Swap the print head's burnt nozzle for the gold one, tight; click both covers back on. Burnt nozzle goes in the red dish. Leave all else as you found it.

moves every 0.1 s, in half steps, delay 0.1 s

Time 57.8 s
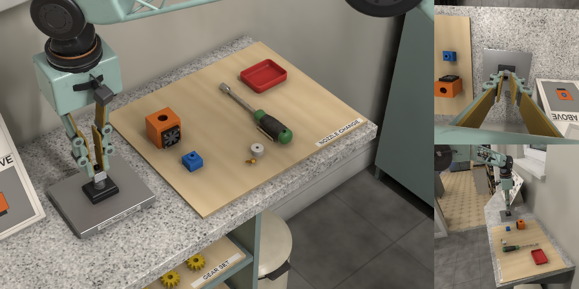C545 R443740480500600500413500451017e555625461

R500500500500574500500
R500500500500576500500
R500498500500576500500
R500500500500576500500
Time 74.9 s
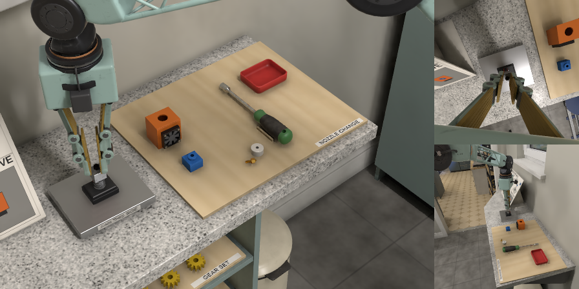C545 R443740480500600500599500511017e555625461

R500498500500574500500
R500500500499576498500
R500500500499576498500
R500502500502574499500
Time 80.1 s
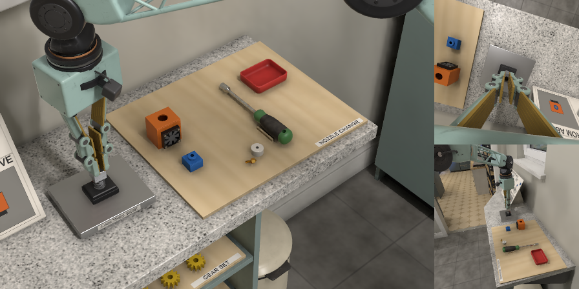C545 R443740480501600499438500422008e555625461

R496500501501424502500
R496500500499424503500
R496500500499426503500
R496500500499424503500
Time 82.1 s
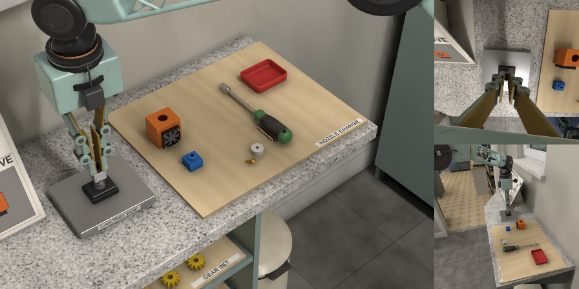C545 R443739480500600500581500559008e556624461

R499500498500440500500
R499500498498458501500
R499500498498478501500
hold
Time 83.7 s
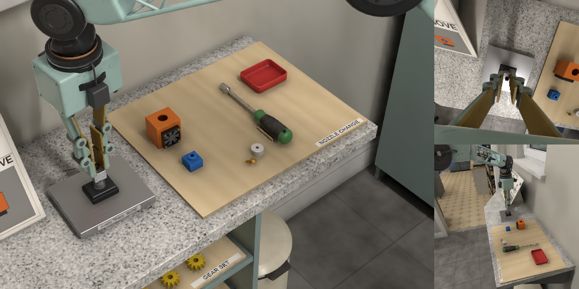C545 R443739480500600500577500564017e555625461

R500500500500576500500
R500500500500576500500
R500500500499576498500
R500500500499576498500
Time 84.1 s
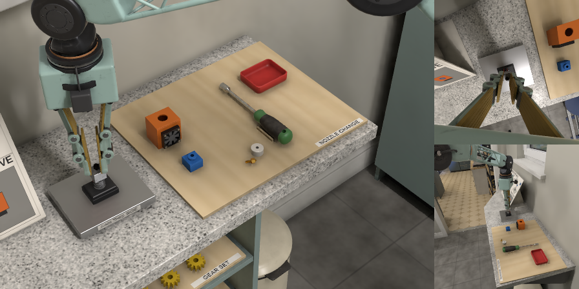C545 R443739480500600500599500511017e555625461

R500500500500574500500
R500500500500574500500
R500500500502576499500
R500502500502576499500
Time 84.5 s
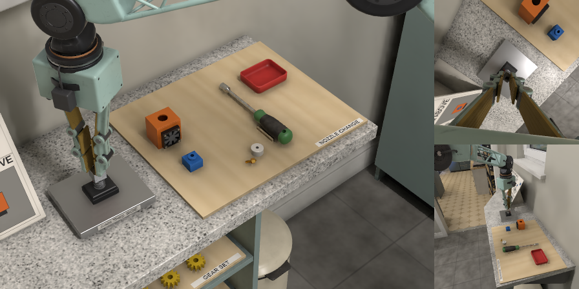C545 R443739480500600499590500456017e555625461

R501500497500574500500
R500500500500574500500
R500500500500576500500
R500500500500576500500
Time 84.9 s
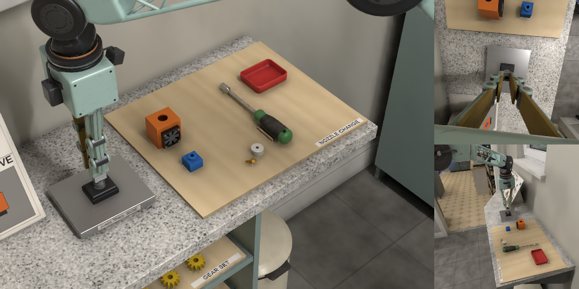C545 R443740480500600500551500414017e555625461

R500498500500576500500
R500500500500574500500
R500500500499574498500
R500500500499576498500
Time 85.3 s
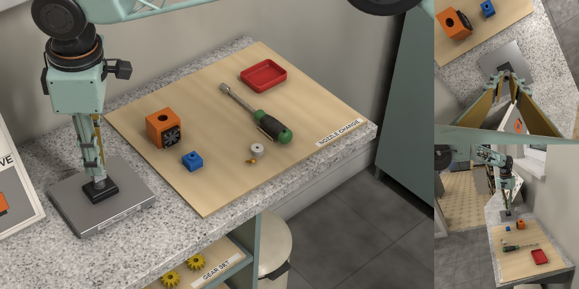C545 R443740480500600500496500400017e556624461

R500500500500576500500
R500500500500574500500
R500500500500574500500
R500502500502576499500
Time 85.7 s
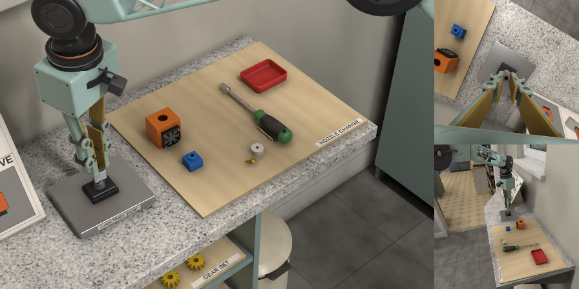C545 R443739480500600499442499419017e555625461

R500500500502576499500
R500498500500576500500
R500500500500574500500
R500500500500574500500
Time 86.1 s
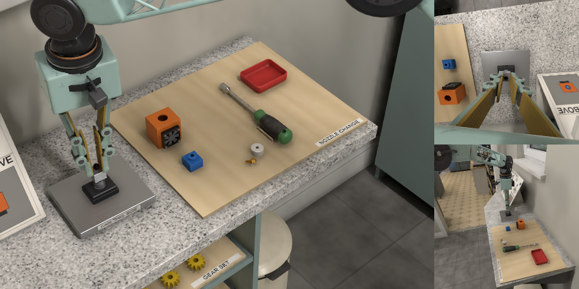C545 R443740480500600500407500464017e555625461

R499500498500576500500
R500500500500576500500
R500500500500574500500
R500500500500574500500
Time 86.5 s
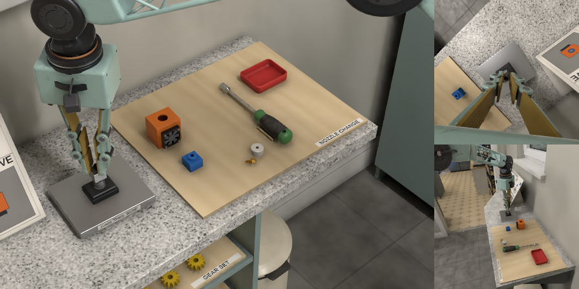C545 R443739480500600500402500521017e555625461

R500500500500576500500
R500500500500574500500
R500500500500560500500
R500500500500542500500
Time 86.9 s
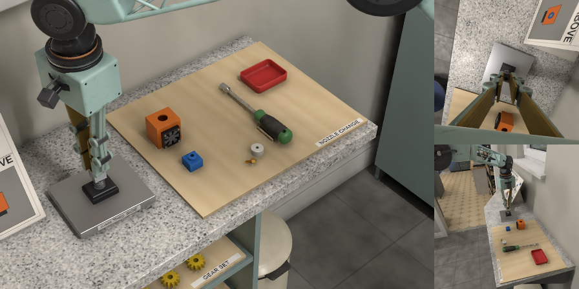C545 R443740480500600500429500570017e555625461

R500500500500520500500
R500500500500506500500
hold
R500500500500500500483
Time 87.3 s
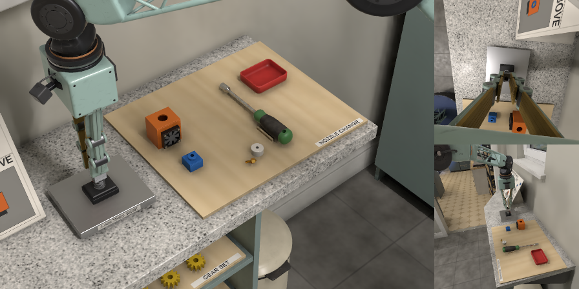C545 R443740480500600500444500583017e555625461

hold
hold
hold
hold
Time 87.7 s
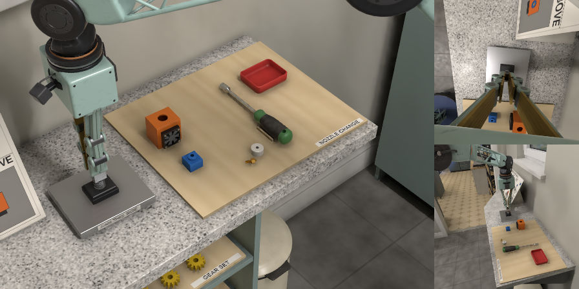C545 R443740480500600500444500583009e555625461

hold
R500498500500496500500
R500498500500478500500
R500498500500458500500
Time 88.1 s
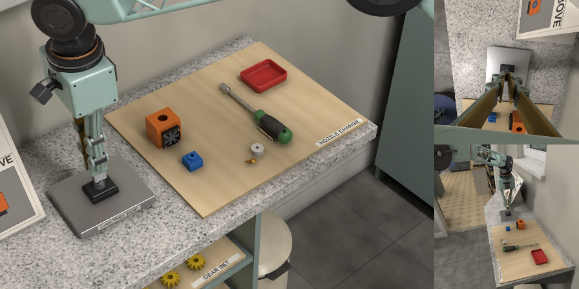C545 R443740480500600500442500581008e555625461

R500498500500442500500
R500498500500430500500
R499500503500424500500
R499500503500424500500
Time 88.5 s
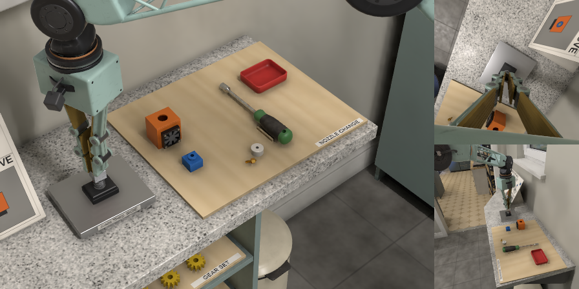C545 R443740479500600500411500546008e555625461

R499500503500426500500
R498500501500426500500
R498500501500424500500
R498500501499424503500
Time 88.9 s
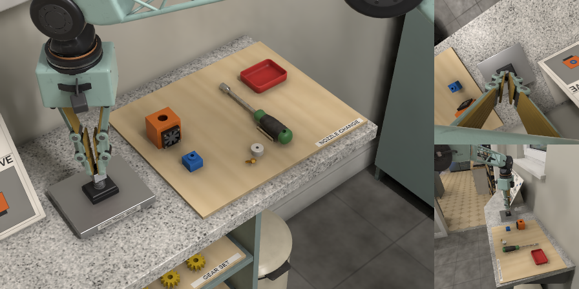C545 R443740479501600500400501490008e555625461

R497500503499424503500
R496500501500426500500
R496500501500426500500
R496500501501424502500
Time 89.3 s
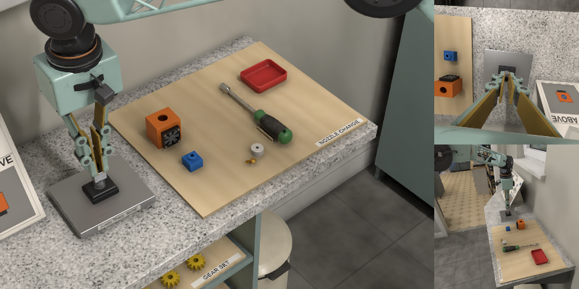C545 R443740480502600499422501438008e555625461

R496500501500424504500
R496500501501426502500
R496500501501424502500
R496500500501424502500
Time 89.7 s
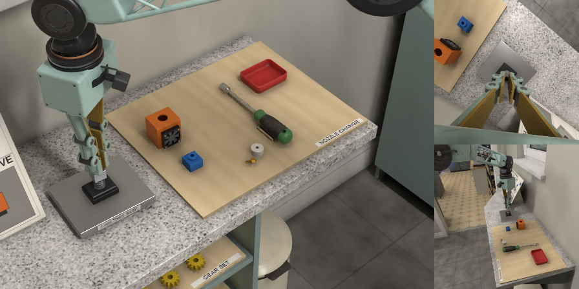C545 R443740480501600500468500405008e555625461

R496500500499424503500
R496500500498426501500
R496500500498426501500
R496500500499424503500
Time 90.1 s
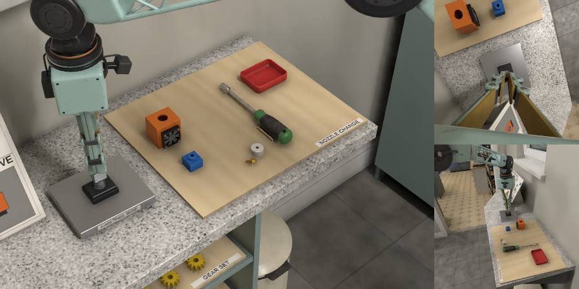C545 R443740480501600499525499403008e555625461

R496500500499424503500
R496500500501424502500
R495500498501426502500
R497500497499426503500
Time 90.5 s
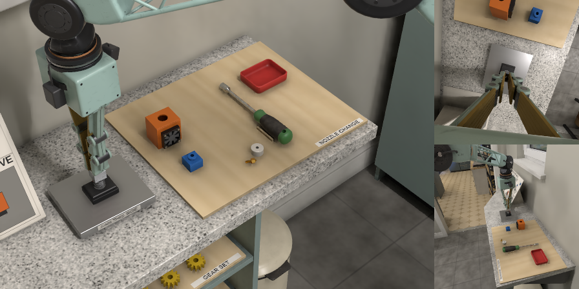C545 R443740480501600500574499433008e555625461

R497500497498424501500
R497500497498424501500
R497500497499424503500
R497500497499426503500
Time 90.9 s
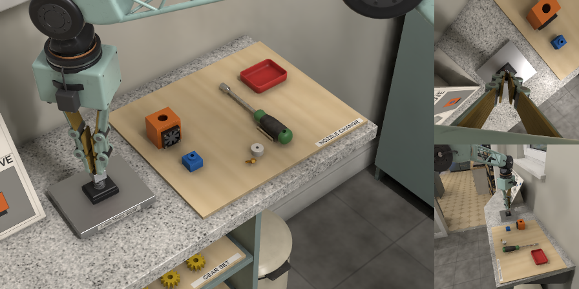C545 R443739480501600500599499484008e555626461

R497500497498426501500
R499500496498424501500
R499500496498424501500
R499500496498426501500
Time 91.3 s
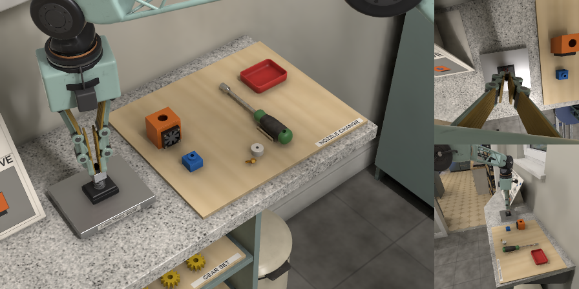C545 R443739480500600500591500541008e555625461

R499500498498426501500
R499500498499428503500
R499500498500440500500
R499500498499456498500
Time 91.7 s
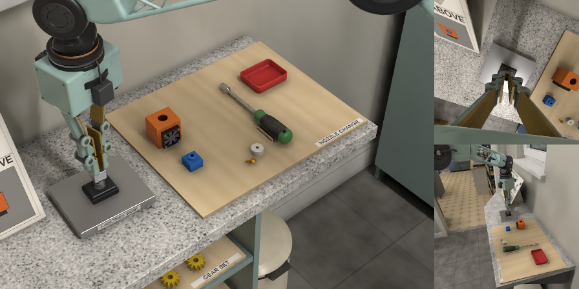C545 R443739480500600500557500582008e556624461

R499500498500478500500
hold
R499500498500500500500
hold
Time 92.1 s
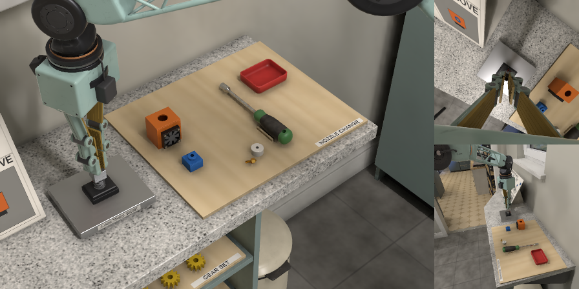C545 R443739480500600500544500590008e556624461

R499500498500500500510
R499500498500500500508
hold
hold
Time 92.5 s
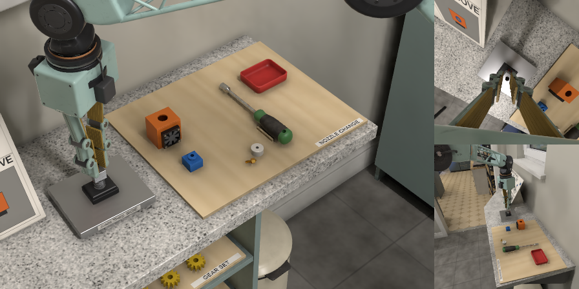C545 R443739479500600500544500590018e555625461

R501500502500504500500
R501500502500520500500
R500500500500540500500
R500500500500560500500
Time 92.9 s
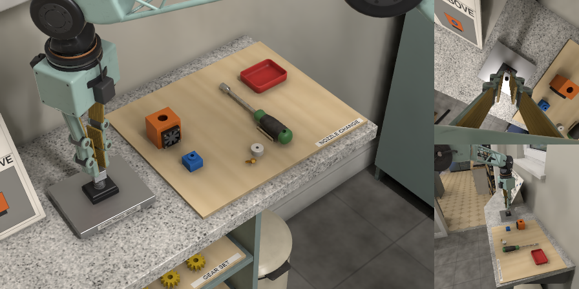C545 R443739480500600500553500585017e555625461

R500502500500572500500
R500500500500576500500
R500500500500576500500
R502500499502574499500
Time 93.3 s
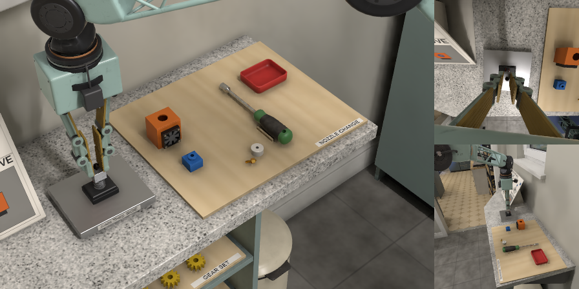C545 R443740480500600499589500545017e555625461

R502500499502574499500
R499500498500576500500
R500498500500576500500
R500500500499574498500
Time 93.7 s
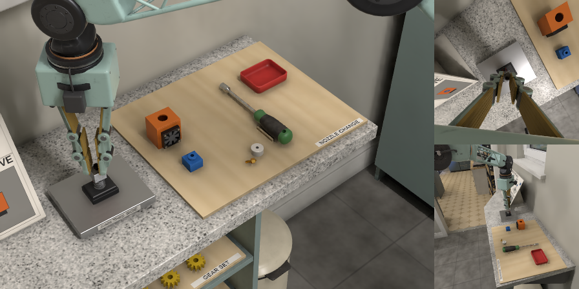C545 R443740480500600500599500489017e556625461

R500500500499574498500
R498502501500576500500
R500500500500576500500
R500500500502576499500
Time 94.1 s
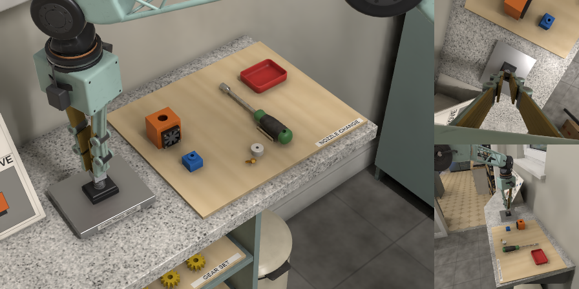C545 R443740480500600499578500437017e555625461

R500500500502574499500
R500500500500574500500
R500500500500576500500
R500500500500576500500
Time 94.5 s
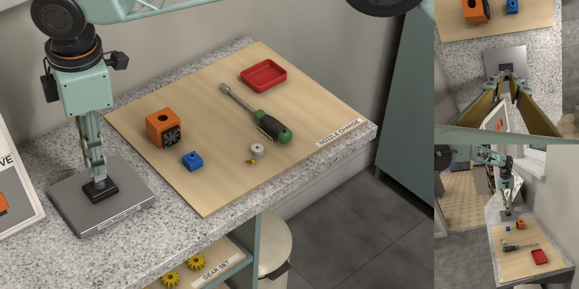C545 R443739480500600500531500405017e555625461

R499500498500574500500
R500500500500574500500
R500500500500576500500
R502500499499576498500
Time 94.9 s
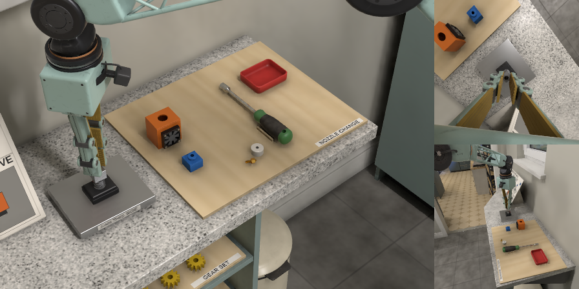C545 R443740480500600500474500403017e555625461

R500498500499576498500
R500500500500574500500
R500500500500574500500
R500500500500576500500
